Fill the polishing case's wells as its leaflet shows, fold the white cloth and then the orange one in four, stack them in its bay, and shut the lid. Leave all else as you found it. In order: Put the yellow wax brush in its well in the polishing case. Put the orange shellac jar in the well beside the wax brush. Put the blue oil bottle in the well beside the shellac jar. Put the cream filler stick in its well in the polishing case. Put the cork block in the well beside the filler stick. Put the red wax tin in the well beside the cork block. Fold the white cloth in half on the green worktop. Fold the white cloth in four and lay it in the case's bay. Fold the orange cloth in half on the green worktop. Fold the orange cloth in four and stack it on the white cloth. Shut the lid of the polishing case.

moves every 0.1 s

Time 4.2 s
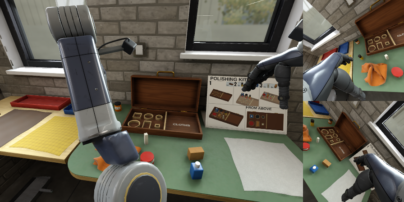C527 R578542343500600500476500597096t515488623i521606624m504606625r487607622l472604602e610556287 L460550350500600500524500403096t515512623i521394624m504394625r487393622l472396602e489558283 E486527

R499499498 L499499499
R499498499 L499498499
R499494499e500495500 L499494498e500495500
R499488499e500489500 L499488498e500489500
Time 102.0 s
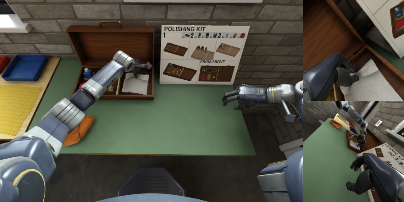C559 R586638329473596511410471533041t515519624i524574625m507575625r490541566l478539560e608603244 L476658389499600500485500401000t514465625i525451625m506450626r490457556l478458551e429604297 E500559

Lt502486494i499497499m500497497l500501501
Lt501512499i499479501m501477500r500502505l500501505
Lt501523500i497472500m501476500r500503508l501502505
Lt500526500i498475499m500479500r500502507
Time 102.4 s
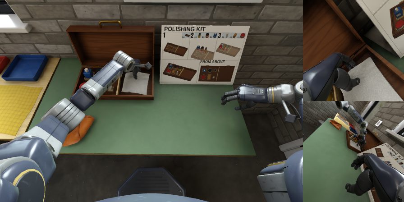C559 R586638329473596511410471534052t515513624i524581625m507581625r490541566l478539560e608603244 L476658389499600500485500401036t515479625i524428626m507428625r490460562l478460556e429604297 E500559

Lt500513500i499487499m500489500r500501505l500500502
Lt500503500m500495500l500500502
hold
Ll501500502
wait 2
Ll500501501
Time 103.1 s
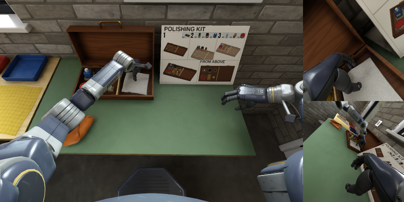C559 R586638329473596511410471534052t515513624i524581625m507581625r490541566l478539560e608603244 L476658389499600500485500401050t515486625i524420625m506420625r490460566l479460559e429604297 E500559

L498493499
L497482499
L489478498
L476484496e482498495
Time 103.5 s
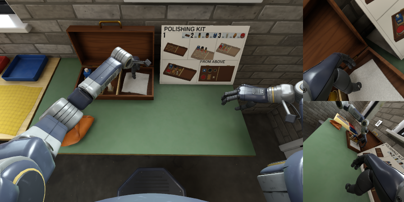C559 R586638329473596511410471534052t515513624i524581625m507581625r490541566l478539560e607603244 L474652389500600501485501401050t515486625i524420625m506420625r490460566l478461560e427603297 E500559

R493499498 L470498495
R482498496500500499500 L473513496
R470498493499498498500 L483522497
R459498491499497497500e494506495 L492523498
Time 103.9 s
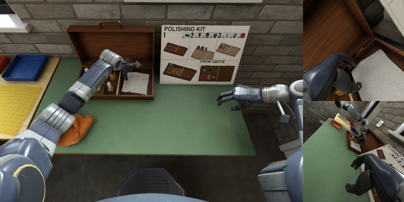C559 R579638328474596510410472533052t515513624i524581625m507581625r490541566l478539560e606606243 L464656388500600500485500401050t515486625i524420625m506420625r490460566l478461560e422605293 E500559

R451498490499496496500e494506496 L497510497500501500500
R448498488499495495500e493507500 L499490495500504500500
R447498488499494494500e494506505 L495477486500507500500
R446497489499494494500e496504511 L489472472500510500500
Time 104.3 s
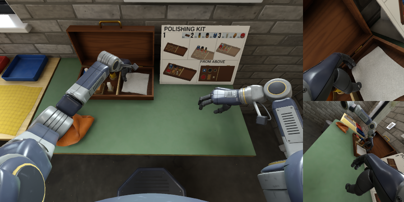C559 R557638323481598506406480526052t515513624i524581625m507581625r490541566l478539560e603608242 L462654385499600501479500402050t515486625i524420625m506420625r490460566l478461560e419606290 E500559

R446497488499494494500e497503516 L484478460500512500500
R446498488499493494500e497502522 L480487453500515500500
R446498489499493494500e496501528 L477495451499517499500
R447498489499494494500e495500533 L474499452499518499500
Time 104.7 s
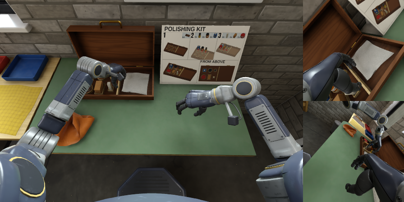C559 R534637318490599503402490517052t515513624i524581625m507581625r490541566l478539560e602609251 L455647366500600501459501409050t515486625i524420625m506420625r490460566l478461560e410612274 E500559

R447499489499495495500e491500537 L472500456499519500500
R447499489499495495500e487500540 L470500459499520500500
R447499490499495496500e481499542 L468500462499520500500
R447500490499496497500e477499541 L468500465499519500500
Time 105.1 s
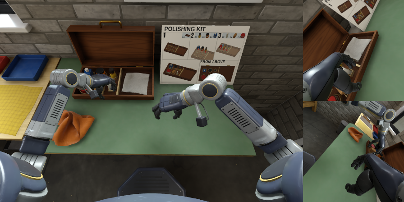C559 R511637314498600501400498509052t515513624i524581625m507581625r490541566l478539560e596609269 L442648349500600501435501424050t515486625i524420625m506420625r490460566l478461560e405615258 E500559

R447502490499497498500 L468500466499519500500
R448503490500497499500 L467500467499519500500
R448503490501497500500 L466500468500519500500
R448504491501497501500 L466500468500519500500e485490486
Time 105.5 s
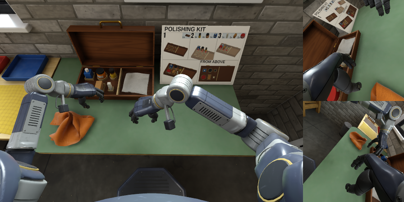C559 R488638310501600500400501504052t515513624i524581625m507581625r490541566l478539560e583609284 L428648334500600501416501445050t515486625i524420625m506420625r490460566l478461560e402614248 E500559

R448505491500496501500 L466500469499520500500
R449505492500496501500 L465500469499519501500
R449506493501496501500e460491524 L464500469499519500500
R449506493501496501500 L463500468499519500500
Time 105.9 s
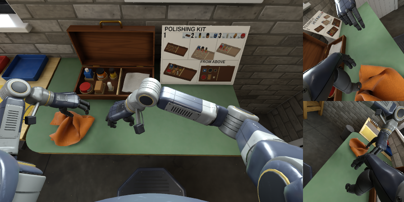C559 R466641306501600500400501498052t515513624i524581625m507581625r490541566l478539560e565607296 L413648321500600501404501472050t515486625i524420625m506420625r490460566l478461560e396610243 E500559

R449506493500496501500 L462500467500519500500
R449506493500496501500 L461501466500519501500
R449506493501496501500 L460501465499518501500
R449506494501496501500e451484507 L460502465499517500500e481478490
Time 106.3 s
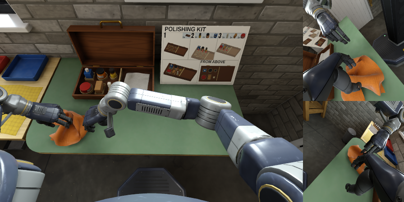C559 R443644303501600500400501492052t515513624i524581625m507581625r490541566l478539560e545602301 L396648306500600501400500500050t515486625i524420625m506420625r490460566l478461560e391604238 E500559

R451508495500496501500 L461504466499515500500e479472488
R454511497500497501500 L462506468500513501500e480471489
R462512499501498501500 L469508473500511501500e487479493
R473510500 L479510481500507500500
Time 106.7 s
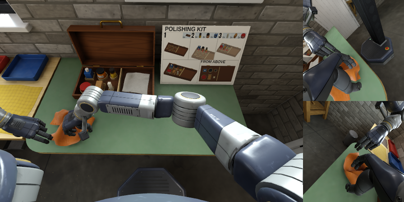C559 R423648301501600500401501487052t515513624i524581625m507581625r490541566l478539560e525596300 L380651293500600500402500520050t515486625i524420625m506420625r490460566l478461560e384593233 E500559

R485506501 L490509490500504500500
R495502501500500501500 L498504496
hold
L501499499
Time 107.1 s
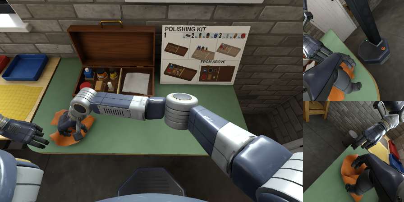C559 R418650301500600500401500487052t515513624i524581625m507581625r490541566l478539560e521595299 L377654290500600500403500523050t515486625i524420625m506420625r490460566l478461560e383593233 E500559

hold
hold
hold
R503500499 L502499499
L503499499
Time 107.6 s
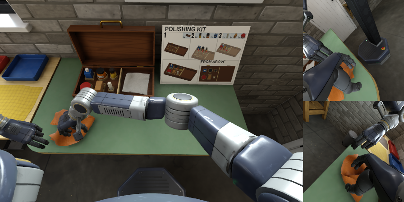C559 R418650302500600500401500487052t515513624i524581625m507581625r490541566l478539560e521595299 L377654290500600500403500523050t515486625i524420625m506420625r490460566l478461560e384593233 E500559

hold
hold
hold
R500509499 L510501501
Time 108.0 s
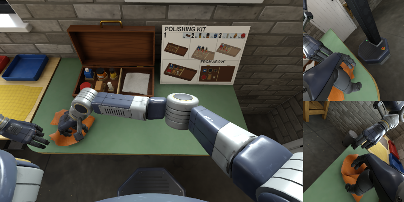C559 R419651302500600500401500487052t515513624i524581625m507581625r490541566l478539560e521595299 L378654290500600500403500523050t515486625i524420625m506420625r490460566l478461560e384593233 E500559

R500518499 L520504502
R500524499500499500500 L526506502
R500524499 L527508503
R506517500501498500500 L520513506e504507503
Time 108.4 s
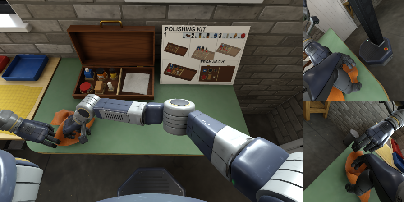C559 R418661302500600500401500486052t515513624i524581625m507581625r490541566l478539560e519598296 L388658292500600500403500523050t515486625i524420625m506420625r490460566l478461560e387598231 E500559

R513509500500497500500 L513517508
R516503501500497500500 L508515509
R516500502500497500500 L505511508
R519499505500497500500 L502506505
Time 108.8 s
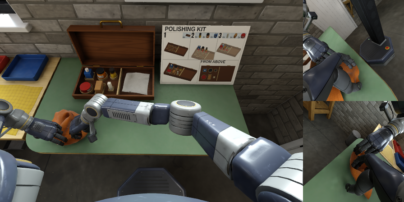C559 R425662303500600500402500481053t515513624i524581625m507581625r490541566l478539560e524601296 L390663296500600500403500523050t517486625i524420625m507420625r490460566l478461560e387600235 E500559

R523499509500497500500e519503506
R528500513500497500500e523503506 Lt498500500
R531500516500497500500 Li500501501
R532500518500497500500 Lt497500500
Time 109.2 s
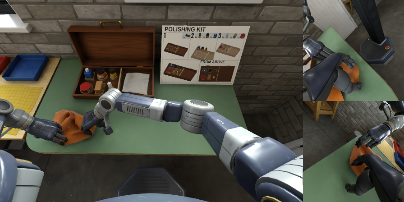C559 R437662309500600500403500477053t515513624i524581625m507581625r490541566l478539560e534603299 L390663296500600500403500523050t516486625i524420625m507420625r490460566l478461560e387600236 E500559

R531500519500497500500 Lm499501501
R530500519500497499500 Li499500500
R529498519500497499500 Li499500500
R526490516500496500500
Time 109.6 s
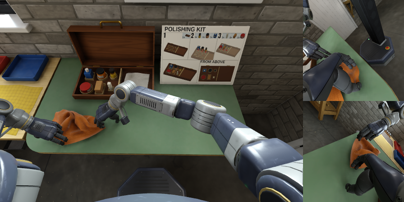C559 R449662318500600500404500472053t515513624i524581625m507581625r490541566l478539560e544605299 L390663296501600500403501523050t515486624i524421626m506421625r490460566l478461560e387600236 E500559

R520482513500496500500
R506475505500493500500e501487512 Lm501500500
R492473498499490499500
R478483491500488499500 Lm500499500
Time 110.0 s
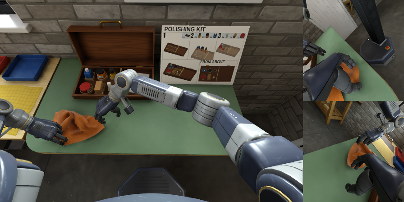C559 R450652319500600500408500461053t515513624i524581625m507581625r490541566l478539560e545600303 L390663296500600500403500523050t515486625i524421626m507421625r490460566l478461560e387600236 E500559

R470496488500488500500 Lm500499500
R467503487500488500500
R467504488500488500500
R472504489500491500500
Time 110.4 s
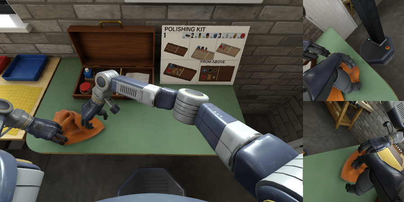C559 R436653314501600500417501444053t515513624i524581625m507581625r490541566l478539560e528595303 L390663296500600500403500523050t515485624i524421626m506421625r490460566l478461560e387600236 E500559

R479503491500495501500
R489502495500498501500
hold
Lt498501499
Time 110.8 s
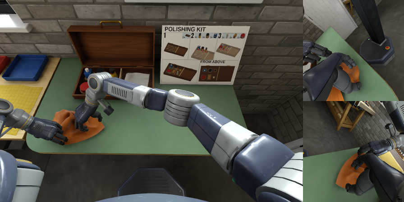C559 R431654312500600500419500442053t515513624i524581625m507581625r490541566l478539560e520593301 L390663296500600500403500523050t515485624i524421625m506420625r490460566l478461560e387600236 E500559

hold
hold
hold
R503503493500499500500t500502500i500498500m500498500 L501503499t501499501i500502500m500501501
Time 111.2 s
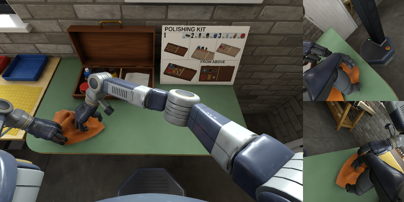C559 R432654312500600500419500442053t515513624i524581625m507581625r490541566l478539560e521593301 L390663296501600500403501523050t513486624i524421625m506421625r490460566l478461560e387600236 E500559

R504507488500498500500t500505500i500495500m500495500 L502502499t501495501i500505500m500505500
R504514488t500505500m500495500 L503502499
R504520491t500505500i500495500m500495500 L503503499t501495500i500505500m500505500
R503521495i500496500m500495500 L503503498t501495500i500505500m500505500
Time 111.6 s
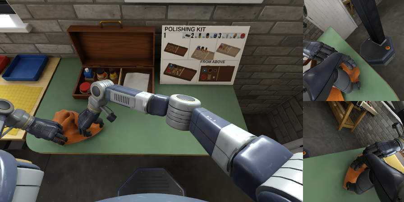C559 R433661308500600500420500441041t515519624i524575625m507575625r490541566l478539560e522596299 L391663296500600500403500523042t514483624i524425625m506426625r490460566l478461560e387600235 E500559

R501516498t500503500i500496500m500495500 L503503498i500505500m500505500
R499509498t500503500i500496500m500495500 L503503499t501495500i500505500m500505500
Ri500496500m500495500 L503503499t501495500i500505500m500505500
R500505498t500504500i500496500m500495500 L502503499t501495500i500505500m500505500
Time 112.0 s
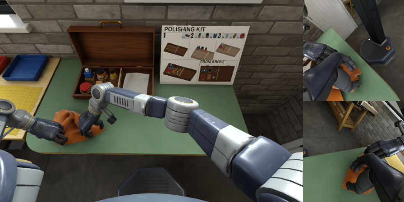C559 R432663308500600500420500441035t515519624i524570625m507568625r490541566l478539560e521597298 L392663296500600500403500523032t515479625i524430625m506432625r490460566l478461560e388600235 E500559

R499505498t500505500i500496500m500495500 L502503499t500495500i500505500m500505500
R499505498i500496500m500495500 L502503498t500495500i500505500m500505500
R500505498t500506500i500496500m500495500 L502503498t500495500i499505500m500505500
R500505498500500500500t500506500i500496500m500495500 L502503498t500494500i499505500m500505500
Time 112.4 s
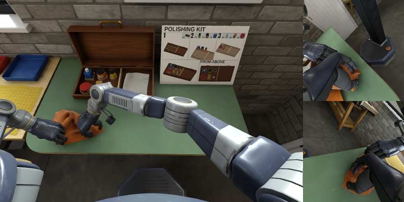C559 R431663307500600500420500441028t515520625i524565625m507562625r490541566l478539560e520597297 L393663296500600500403500523022t515475625i524435626m506439625r490460566l478461560e388601235 E500559

R499505497t500503500i500496500m500495500 L502503498t500494500i500506500m500505500
Rt500501500i500496500m500495500 L502503499t501494500i500506500m500505500
R500505498i500496501m500495500 L502503499t501494500i500506500m500505500
R500504498i500496500m500495500 L502503498t500494500i500506500m500505500
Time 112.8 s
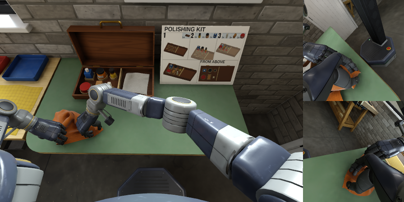C559 R430663306500600500420500441023t514520625i524560625m507556625r490541566l478539560e519597297 L394663296501600500403501523010t515468625i524441626m506445626r490460566l478461560e388601234 E500559

R500504498i500495500m500495500 L502502498t500494500i500507500m500506500
R500504498i500495500m500495500 L502502498t500494500i500502500m500506500
R500503497i500495500m500495500 Lt500494499i500500499m500506499
R500503498i500495500m500494500 L501502498t500492499
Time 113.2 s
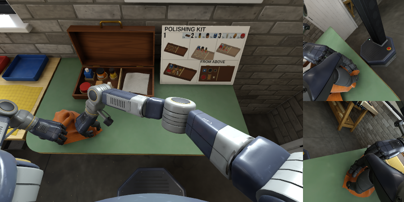C559 R429663305500600500420500441017t515520625i524554625m507550626r490541566l478539560e519597297 L395663295500600500403500523002t515464625i524444626m507450626r490460566l478461560e389601234 E500559

R501503498i500495500 L502502498t501491498i499505499m499504498
Ri500495500 L502502498t502479492i497512497m498510495r500499498l501499498
R502503499i500495499 Lt504467484i496518493m498516490r500500497
Rt501518497i498494498m499494497r500500499l501500499e499497502 Lt505463482i496518492m498518489r500500497l501500497
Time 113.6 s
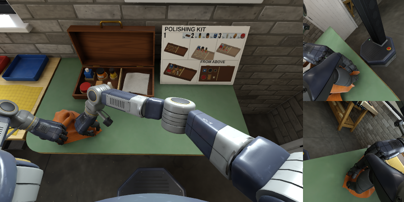C559 R429663305500600500420500441011t514521625i524548625m507546625r490541566l478539560e518597297 L396663295500600500403500523000t514463625i524448625m505450626r490460564l479460558e389602233 E500559

Rt503531492i496490495m498489493r500500497l501500497 Lr500500497l501500498
Rt504538486i495486493m497486490 Lt505464482r500500497l501500498
Rm498488492r500500497l501500497 Lr500500497l500500498
Ri496486493r500500497 Lr500500497l500500498
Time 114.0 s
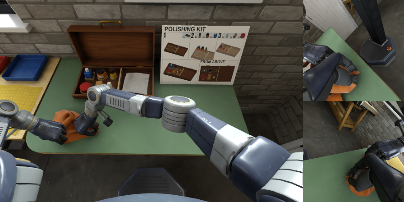C559 R429663305500600500420500441000t514532623i523546624m506543624r490541562l479539556e518596297 L396663295500600500403500523000t515462625i523448625m507450626r490460560l479460555e389602233 E500559

Rt504531487i495485493l500500498 Ll500500498
Rt504532487r500500497l500500498 Lr500499497l500499498
Rl500500498 Ll500499498
Rt505532486r500501497l500501498 Ll500499498
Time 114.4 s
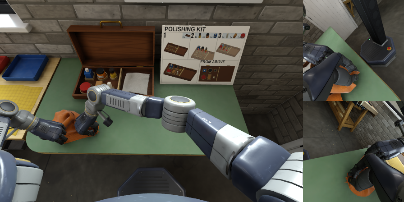C559 R429663305500600500420500441000t514532624i523545624m506544624r490540559l479539554e518596297 L396663295500600500403500523000t515462625i523449625m507450626r490459557l478459552e389602233 E500559

Rt505532486l500501498 Lr500499499
Rr500501498 Ll500499499
R502500499l500501499 L500500499r500499499
R503493499500503500500r499501499l500501499 L501492500500499500500r500499499
R504483500500506500500 L502483502500497500500r499499499
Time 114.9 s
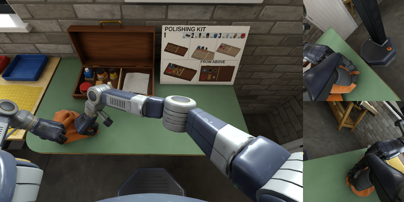C559 R430662305500600500419500442000t514533623i523545624m506544624r490542557l478541552e520596298 L396662295500600500403500523000t515462625i523449625m507450626r490458556l478458551e390602233 E500559

R505473501500508500500r499501499l500501499 L503473504500496501500r499499499
R506466500500510500500r500501499 L504466505500495501500e492490500
R507459500500513500500 L504459506500494500500r500499500e486481500
R507454500500515500500 L505454507500494500500e484476501
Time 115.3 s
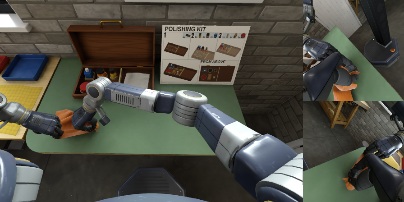C559 R432648305500600500411500455000t514533623i523545624m506544624r490543556l478542551e529595302 L397648298500600500401500515000t515462625i523449625m507450626r490457556l478458551e386597232 E500559

R507450501500516500500 L505451508500493500500e485476503
R507449501500516500500 L506450508500493499500e483471503
R508449500500517500500 L507449508500493499500e485473504
R509449498500517500500 L508449507500493500500e489478505
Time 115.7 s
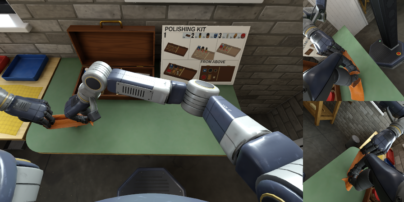C559 R435626306500600501402500478000t515533623i523545624m506543624r490543556l478542551e535590308 L400626302500600500400500505000t515462625i523449625m507450626r490457556l478458551e379585232 E500559

R512450495499517500500 L511451503500493500500e492481503
R517452490499516500500 L516453498500493500500e493482500
R523457484500513499500 L521457491500494500500e495485495
R528462480500510499500 L526462484500495500500
